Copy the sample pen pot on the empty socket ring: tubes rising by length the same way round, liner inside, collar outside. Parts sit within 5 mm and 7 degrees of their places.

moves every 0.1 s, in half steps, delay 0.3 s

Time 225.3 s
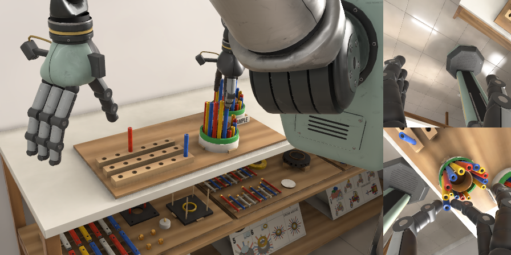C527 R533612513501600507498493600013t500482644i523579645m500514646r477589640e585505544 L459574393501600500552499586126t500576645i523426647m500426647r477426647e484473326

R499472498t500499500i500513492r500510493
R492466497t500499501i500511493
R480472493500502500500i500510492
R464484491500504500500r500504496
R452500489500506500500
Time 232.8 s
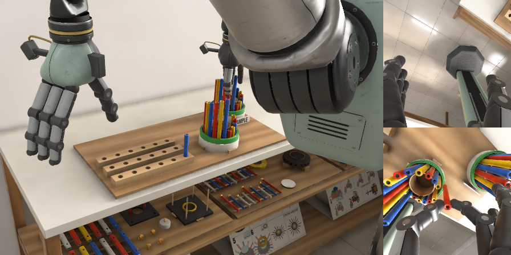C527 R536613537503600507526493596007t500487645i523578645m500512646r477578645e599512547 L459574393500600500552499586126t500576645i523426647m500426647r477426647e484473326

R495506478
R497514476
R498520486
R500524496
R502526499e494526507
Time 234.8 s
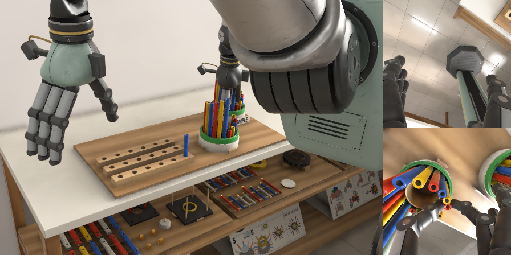C527 R536628534503600507526493596007t500487645i523578645m500512646r477578645e594521549 L459574393500600500552499586126t500576645i523426647m500426647r477426647e484473325

Rt500493501m500504500
Rm500504500
Rm500504500
hold
hold
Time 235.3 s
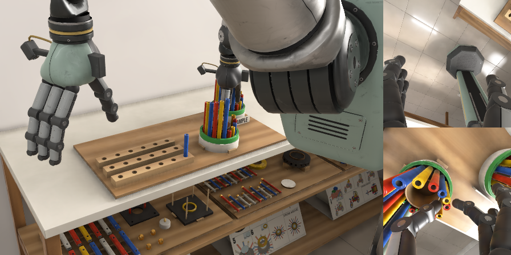C527 R536628534503600507526493596020t500479644i523578645m500517646r477578645e594521549 L459574393500600500552499586126t500576645i523426647m500426647r477426647e484473326

hold
hold
hold
R501498497
R500498496
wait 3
R501474497
R500448494
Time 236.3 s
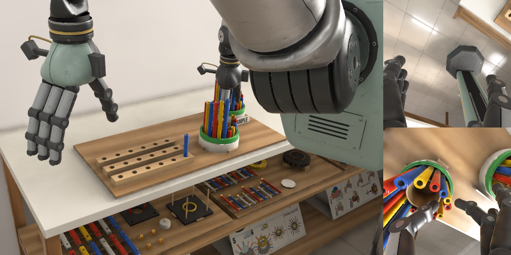C527 R535628534503600507526493596024t500477645i523578645m500520646r477578645e594521549 L459574393500600500552499586126t500576645i523426647m500426647r477426647e484473326

R491430484
R483424474500498500500
R472432462500494500500
R463450450500492500500
R450468434499490498500e422464484
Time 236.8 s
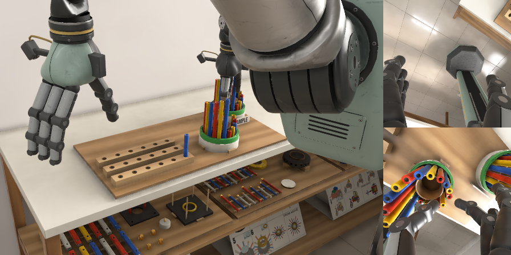C527 R534616531503600507526493596024t500477645i523578645m500520646r477578645e595518548 L459574393500600500552499586126t500576645i523426647m500426647r477426647e484473326

R438482422499488498500e405466478
R433494415500486500500e398474472
R438506415498486501500
R443520424498488501500
R451536433498490501500
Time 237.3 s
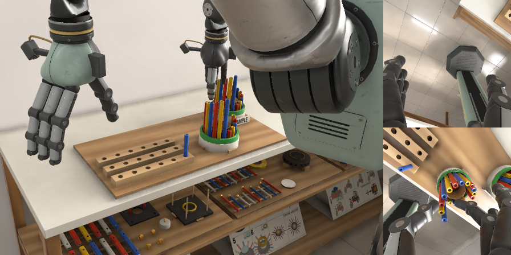C527 R520606515503600507517492598024t500477645i523578645m500520646r477578645e579508545 L459574393500600500552499586126t500576645i523426647m500426647r477426647e484473326

R463552450501492502500
R474566463501494502500
R487570477498496501500
R493568488
R498552496e480526493
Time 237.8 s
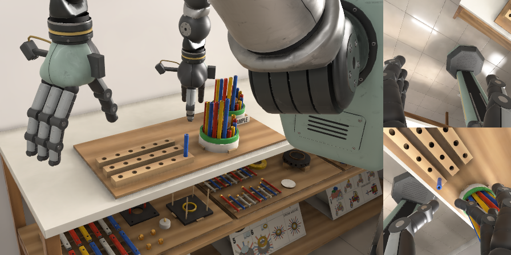C527 R506616498502600508507492599024t500477645i523578645m500520646r477578645e555510536 L459574393500600500552499586126t500576645i523426647m500426647r477426647e484473326

R502536499501500502500e488518496
R502514499
hold
hold
R503498501
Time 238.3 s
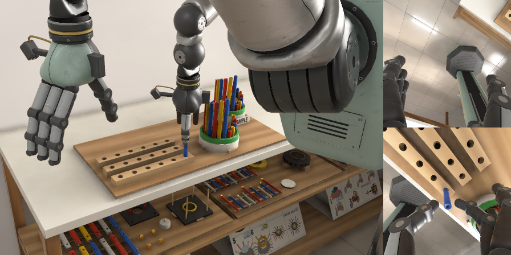C527 R504631496502600507506492600024t500477645i523578645m500520646r477578645e547519534 L459574393500600500552499586126t500576645i523426647m500426647r477426647e484473325

hold
hold
hold
R503500501
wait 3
R504498500t500503500i500525484m500497500r500525484
Rt500507500m500496500
Rt500510500m500496500
Rt500505500m500496500
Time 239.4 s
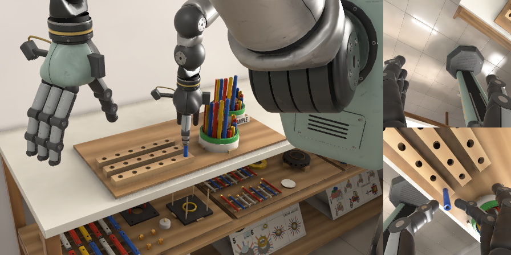C527 R505631496501600507506492600024t500477645i523578645m500520646r477578645e547520534 L459574393501600500552499586126t500576645i523426647m500426647r477426647e484473325

Rt500505500m500496500
Rt500503500m500496500
Rt500501500m500499500
Rt500504498i500498502m500493497r500499501
Rt500508497i500495504m500487495r500496504
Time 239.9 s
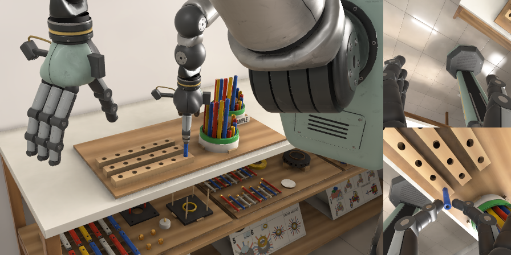C527 R505631496501600507506492600012t500485645i523602629m500515646r477602630e548520534 L459574393501600500552499586126t500576645i523426647m500426647r477426647e484473325

R502494499t500510496i500494505m500485494r500492506
R503474501i500494505r500492506
R503448501t500510496i500494505m500486494r500494505
R502422499i500493505r500493504
R504404500i500493505r500493504
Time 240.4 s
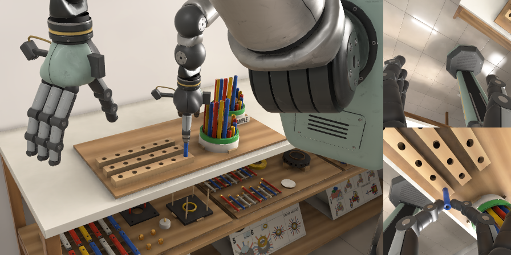C527 R505630496502600507506492600006t500487644i523598633m500512646r477597634e548519534 L459574393501600500552499586126t500576645i523426647m500426647r477426647e484473325

R505396502i500493504r500493504e529424491
R506394504i500493504r500493504e534410484
R516406513500506500500i500493504r500493504e542432492
R525420524499512498500i500493504r500493504e550446497
R535438538499520498500i500494503r500494503e556452499
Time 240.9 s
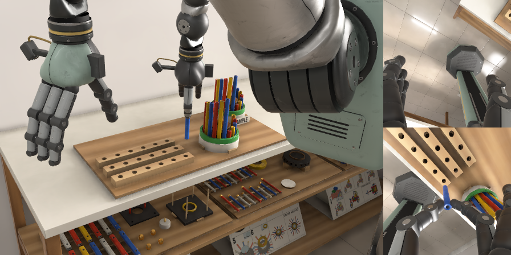C527 R505609496501600507506493600006t500488644i523589639m500512646r477588640e554506534 L459574393501600500552499586126t500576645i523426647m500426647r477426647e484473325

R542456545500526500500e562472509
R550472555500530500500
R557486561499534498500i500498501
R561494564502536499500
R561500564502536499500
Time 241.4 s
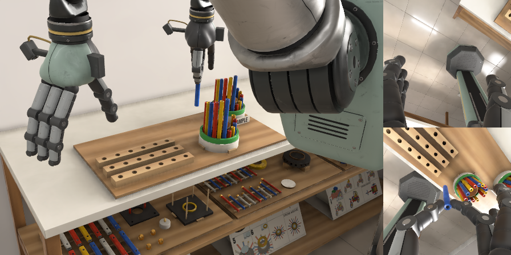C527 R513589505502600507523493597006t500488644i523580644m500512646r477579645e574491536 L459574393501600501552499586126t500576645i523426647m500426647r477426647e484473326

R560506562500536500500
R558512563500536500500
R554526558502534499500
R549540551502530499500
R540558540502524499500
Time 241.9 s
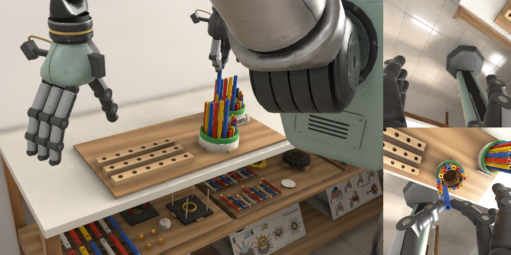C527 R528588521504600505552493585006t500488644i523578645m500512646r477578645e591497542 L459574393501600501552499586126t500576645i523426647m500426647r477426647e484473325

R529572529502518499500
R518574517
R507568508500502500500
R503554501
R501536497
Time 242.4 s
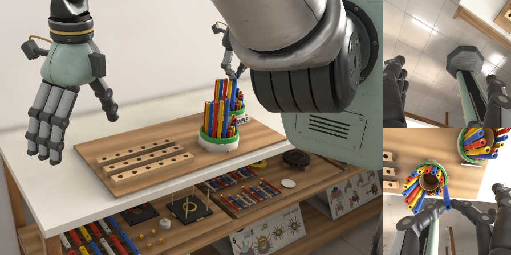C527 R540602533506600505572493569006t500488644i523578645m500512646r477578645e603510546 L459574393500600500552499586126t500576645i523426647m500426647r477426647e484473326

R501516497e489502500
Re493496499
R501498497
hold
hold
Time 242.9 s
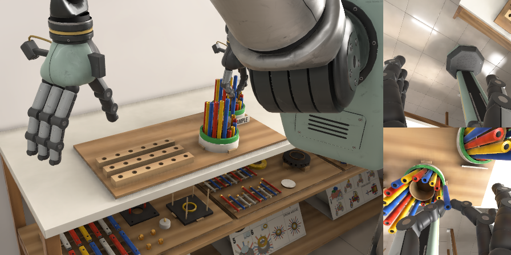C527 R541615535506600504572492569006t500488644i523578645m500512646r477578645e601514548 L459574393500600500552499586126t500576645i523426647m500426647r477426647e484473326

hold
R501498497
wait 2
R494504485
R486510476
R491516482
R497522493
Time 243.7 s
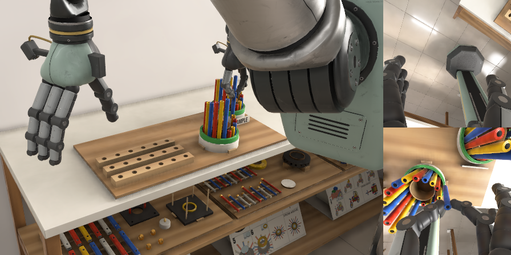C527 R540615534506600504572493569006t500488644i523578645m500512646r477578645e601514548 L459574393500600500552499586126t500576645i523426647m500426647r477426647e484473326

R501526497
R502526499
R502522499
R502518499
R502516499e494516502
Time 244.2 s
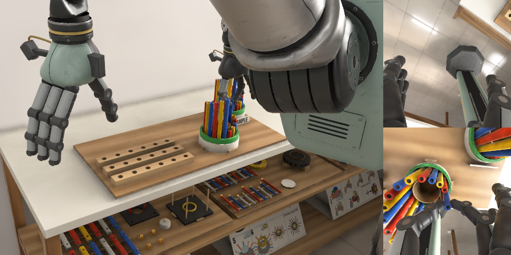C527 R538621531506600505572492569006t500488644i523578645m500512646r477578645e596515548 L459574393500600500552499586126t500576645i523426647m500426647r477426647e484473326

R501518497e500522504
R501522497
R502524499
R500516500e494516502
hold
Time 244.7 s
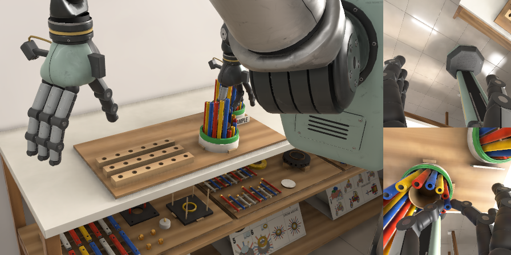C527 R538627531506600505572492569006t500488644i523578645m500512646r477578645e594520549 L459574393501600500552499586126t500576645i523426647m500426647r477426647e484474325

hold
hold
Rt500505498m500493497
Rt500501500m500499500
Rt500499500m500501500
hold
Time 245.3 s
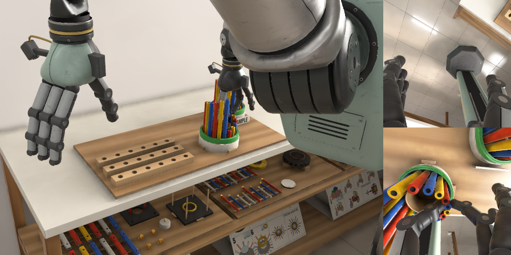C527 R538629531506600505572492569008t500487645i523578645m500513646r477578645e594522549 L459574393500600500552499586126t500576645i523426647m500426647r477426647e484473325

Rt500499500m500500499
Rt500498500m500501500
Rt500494500i500502499m500505500r500502499
Rt500493500i500513493m500506500r500513493
Rt500495500i500514492m500504500r500516491
Ri500514492r500518488
R502486499i500513491r500513491
R504464498i500511492r500509493
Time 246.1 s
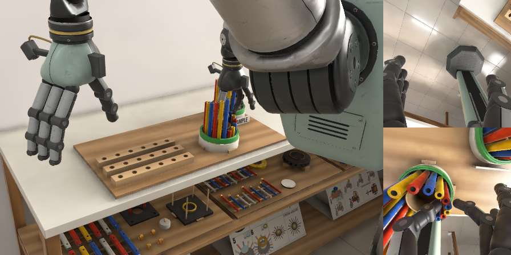C527 R538629531506600505572492569019t500481645i523584642m500518646r477585642e594522549 L459574393501600500552499586126t500576645i523426647m500426647r477426647e484473326

R501438497r500505496
R501416497
R502408499i500503497r500502498
R502408499e513458490
R502420499i500503497r500501499e508450488
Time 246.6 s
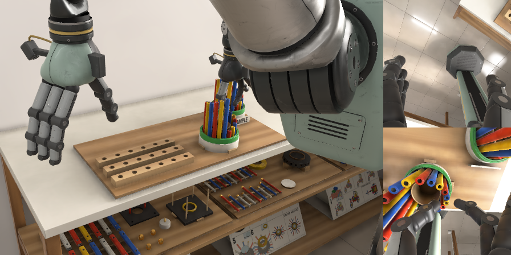C527 R538620531506600505572493569021t500480645i523600632m500519646r477601631e597520549 L459574393501600500552499586126t500576645i523426647m500426647r477426647e484473325

R501438497e504452488
R496462495i500504496e491462489
R485488491e475472493
R485500491i500503497e474484495
R493502494
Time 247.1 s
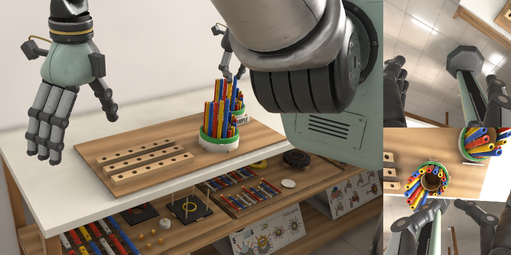C527 R538599531506600505572493569021t500480645i523600632m500519646r477603629e601507546 L459574393501600500552499586126t500576645i523426647m500426647r477426647e484473326

hold
Ri500503498
hold
R487498490t500496500i500503497m500504500
R461494473t500492500m500508500
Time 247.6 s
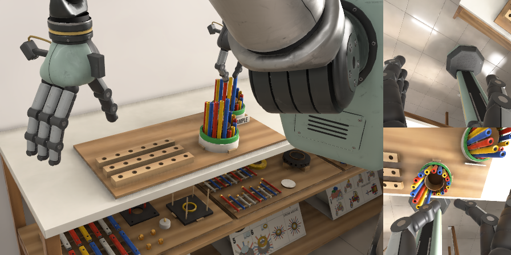C527 R536599530506600504572493569021t500480645i523600632m500519646r477603629e598505545 L459574393501600500552499586126t500576645i523426647m500426647r477426647e484473326

R440492458t500489500i500501499m500511500
R425490448t500488500m500512500
R422490445t500487500m500512500
R424490445t500487500m500512500e407476469
R421490444t500487500m500512500
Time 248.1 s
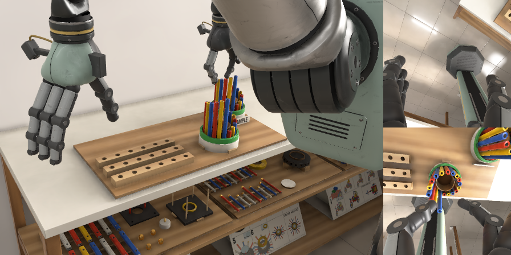C527 R524598522506600505572492569040t500471645i523603629m500529646r477603629e583501543 L459574393500600500552499586126t500576645i523426647m500426647r477426647e484473326

R422488445t500487500m500512500
R424490447t500490500
R428490451
R437492457
R449494465
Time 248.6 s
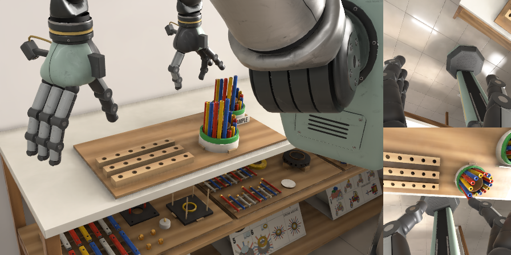C527 R501595508506600505572492569074t500454645i523603629m500545646r477603629e559497533 L459574393500600500552499586126t500576645i523426647m500426647r477426647e484473326

R464500476
R478506483
R490508491
R497504497
hold
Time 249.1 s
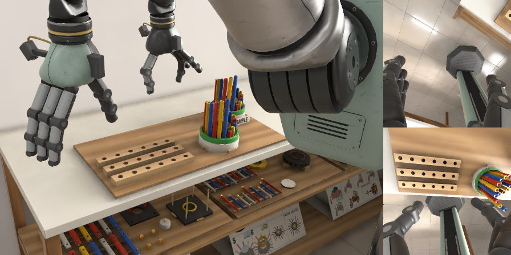C527 R489595500506600505572492568078t500451645i523603629m500547646r477603629e548497525 L459574393501600500552499586126t500576645i523426647m500426647r477426647e484473326

hold
hold
hold
R505498502
hold
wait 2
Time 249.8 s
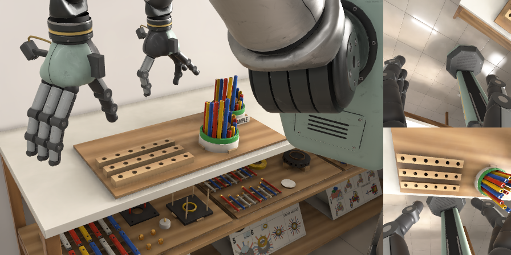C527 R487596499506600505572492569078t500451645i523603629m500547646r477603629e546498524 L459574393501600501552499586126t500576645i523426647m500426647r477426647e484473325

hold
hold
hold
hold
hold
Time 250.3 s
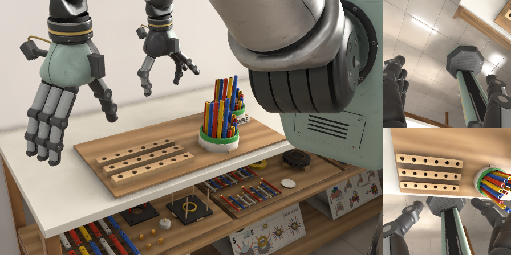C527 R488596499506600505572492569078t500451645i523603629m500547646r477603629e546497525 L459574393501600501552499586126t500576645i523426647m500426647r477426647e484473325

hold
hold
hold
hold
hold
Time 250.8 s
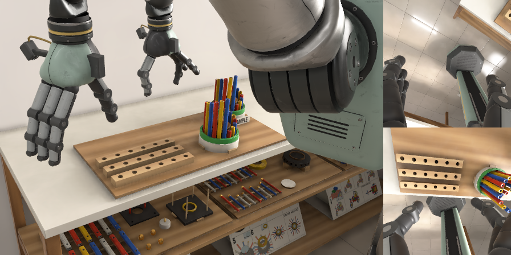C527 R488596499506600505572492569078t500451645i523603629m500547646r477603629e546498525 L459574393501600500552499586126t500576645i523426647m500426647r477426647e484473325

done
